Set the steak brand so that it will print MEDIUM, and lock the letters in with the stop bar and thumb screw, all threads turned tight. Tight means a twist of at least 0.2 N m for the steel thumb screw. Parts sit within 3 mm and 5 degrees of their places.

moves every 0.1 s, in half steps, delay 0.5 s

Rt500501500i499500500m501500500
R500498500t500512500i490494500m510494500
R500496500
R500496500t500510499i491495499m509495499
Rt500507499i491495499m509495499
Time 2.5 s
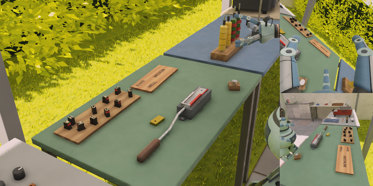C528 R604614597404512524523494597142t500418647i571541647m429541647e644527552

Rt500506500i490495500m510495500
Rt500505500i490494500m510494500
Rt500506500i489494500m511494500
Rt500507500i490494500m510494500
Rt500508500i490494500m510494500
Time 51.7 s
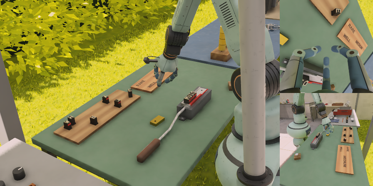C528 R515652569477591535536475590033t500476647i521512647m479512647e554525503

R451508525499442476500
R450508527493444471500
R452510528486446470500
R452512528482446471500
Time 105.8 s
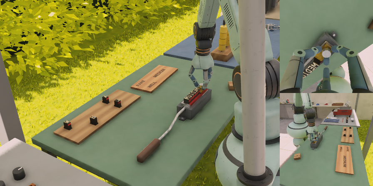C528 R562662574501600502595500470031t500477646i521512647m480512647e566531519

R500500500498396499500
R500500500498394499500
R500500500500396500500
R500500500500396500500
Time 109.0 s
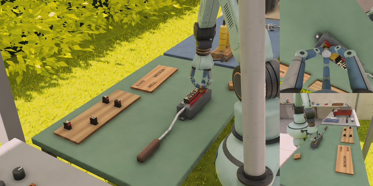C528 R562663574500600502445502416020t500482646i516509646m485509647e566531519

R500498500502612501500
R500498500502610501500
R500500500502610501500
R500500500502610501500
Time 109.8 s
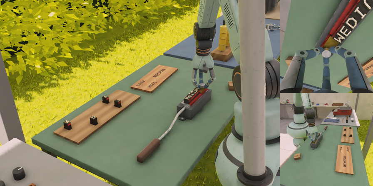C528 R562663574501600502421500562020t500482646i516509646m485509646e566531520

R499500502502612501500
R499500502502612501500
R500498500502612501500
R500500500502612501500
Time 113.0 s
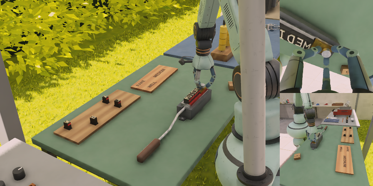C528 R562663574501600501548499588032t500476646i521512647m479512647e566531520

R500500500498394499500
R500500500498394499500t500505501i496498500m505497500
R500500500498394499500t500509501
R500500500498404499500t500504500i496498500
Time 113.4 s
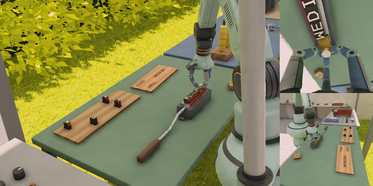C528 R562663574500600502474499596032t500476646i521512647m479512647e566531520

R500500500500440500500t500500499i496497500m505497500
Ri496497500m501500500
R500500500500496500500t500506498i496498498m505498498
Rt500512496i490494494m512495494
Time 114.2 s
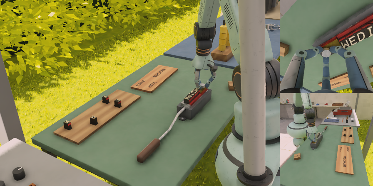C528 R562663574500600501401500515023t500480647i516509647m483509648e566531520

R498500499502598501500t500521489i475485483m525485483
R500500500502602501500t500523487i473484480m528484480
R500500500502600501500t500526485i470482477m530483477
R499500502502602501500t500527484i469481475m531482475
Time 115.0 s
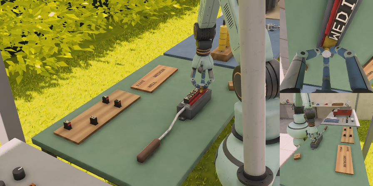C528 R562663574501600502439499579019t500483646i516509646m485508646e566531520

R499498502502600501500
R499498502502600501500
R499498502502600501500
R499498502502598501500
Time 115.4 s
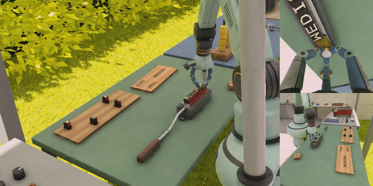C528 R562663574501600501510499600019t500483646i515509646m485508646e566531520

R499498502502570501500
R499498502503546499500
R499498502503534499500
R501498503502530501500
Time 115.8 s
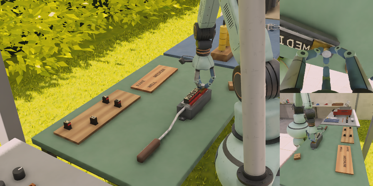C528 R562663574501600501575499566019t500483646i515509646m485508646e566531520

R501498503500530500500
R499498502500530500500
R499498502502530501500
R502498501503530499500
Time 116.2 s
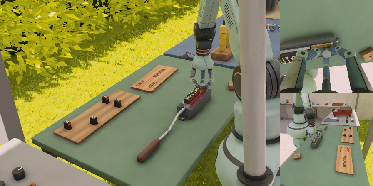C528 R562663574501600501597499524018t500483646i516509646m485509646e566531520

R501498503501530498500
R501498503500532500500
R502498501502530501500
R502498501502530501500
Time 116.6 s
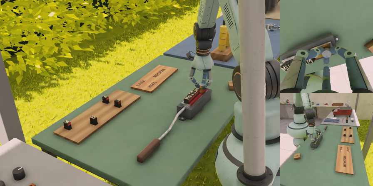C528 R562663574500600501600500501018t500483646i516509646m485509646e566531520

R501498503500530500500
R501498503500530500500t500526485i468482475m530481476
R502498501501532498500
R502498501501532498500i467484475m529479476
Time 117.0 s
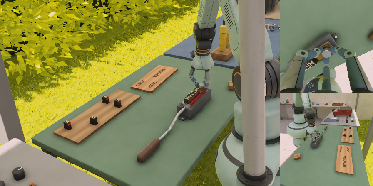C528 R562663574500600501598500478018t500483646i516509646m485509646e566531520

R502498501500530500500
R502498501500530500500
R502498501500532500500
R502498501502532501500i466485475m528478476
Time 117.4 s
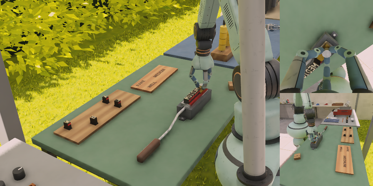C528 R562663574500600501590500457019t500483646i516507646m486510646e566531520

R502498501502532501500
R502498501501530498500i465486474m527477476
R502498501501522498500
R502498501500514500500
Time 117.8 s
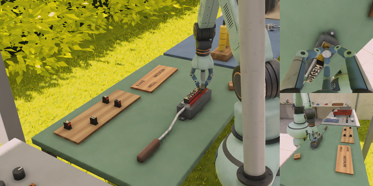C528 R562663574501600501578500438019t500483646i517507646m486510646e566531520

R502498501500512500500
R502498501500512500500t501525485i464488474m527476476
R502498501500512500500
R502498501500512500500t501525485m526475476
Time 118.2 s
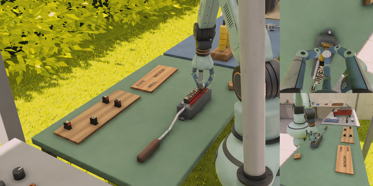C528 R562663574501600502562501422018t500483646i517507646m487510646e566531520

R502498501500512500500
R502498501500510500500
R502498501500510500500
R502498501500512500500t501525485i463489474m526474476
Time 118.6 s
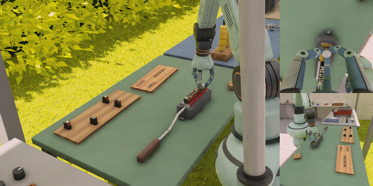C528 R562663574500600502556501417018t500483646i517507646m487511646e566531520

R502498501500512500500
R502498501500512500500t501525486i463490474m525473476
R500500500500498500500t501525486
Rt501525485m525472475
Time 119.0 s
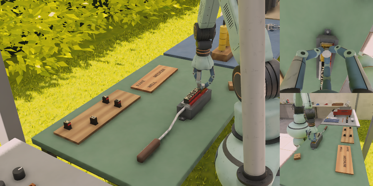C528 R562663574500600502550501413018t500483646i517507646m487511646e566531520

hold
hold
Rt501525485i463490473
Rt501517491i473491484m520481485
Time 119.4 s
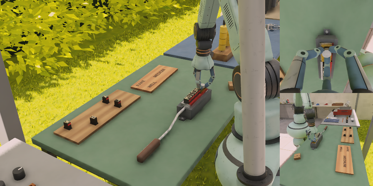C528 R562663574500600502544501410018t500483646i517507646m486511646e566531520

R500498500t500504498i493498497m505495497
Rt500498500i501501500m499501500
R500498500t500497500i502502500m497501500
R500496500t500494500i505504500m494502500
Rt500485500i512509500m486506500
R500492500t500488500i510508500m488505500
R500474500i506505500
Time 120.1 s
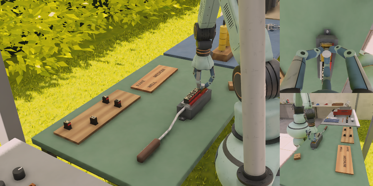C528 R562663574500600502547501412020t500483646i517507646m486511646e566531520

R500454500502500501500
R501438498508500501500
R502432494514500502500
R501430492520500504500
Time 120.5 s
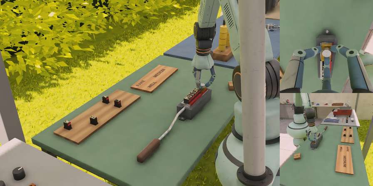C528 R562662574500600502546501411034t500475646i523511646m480513646e566531519

R501430487526500506500
R503434482528500505500
R506442476526500504500
R505448472522500505500
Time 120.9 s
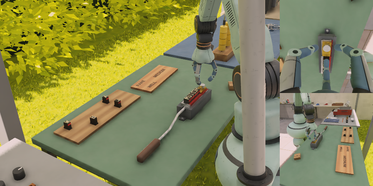C528 R562653574500600504546504411050t500467646i529516646m471517646e567526513

R507458468518500503500
R506472466514500504500
R504486469510498502500
R502494484
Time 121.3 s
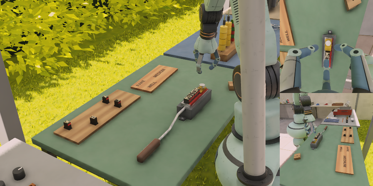C528 R562638572496597522546522414050t500467646i529516646m471517646e570517495

R502498496
hold
hold
hold
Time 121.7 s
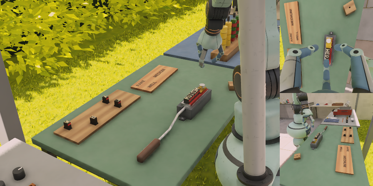C528 R563629565493593536545535418050t500467646i529516646m471517646e573513477

hold
hold
hold
hold
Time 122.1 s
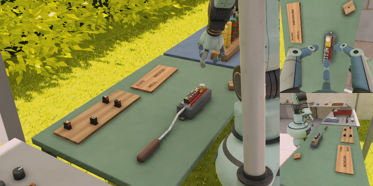C528 R564628563493592538545537419050t500467646i529516646m471517646e573513474

hold
hold
hold
hold
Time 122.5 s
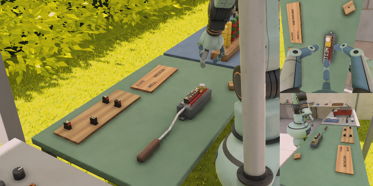C528 R564628563493592538545537419050t500467646i529516646m471517646e573513474

hold
hold
hold
hold
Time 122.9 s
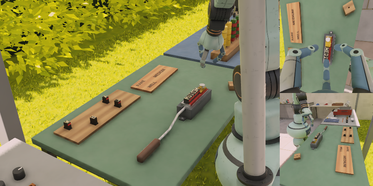C528 R564628563493592538545537419050t500467646i529516646m471517646e573513474

done
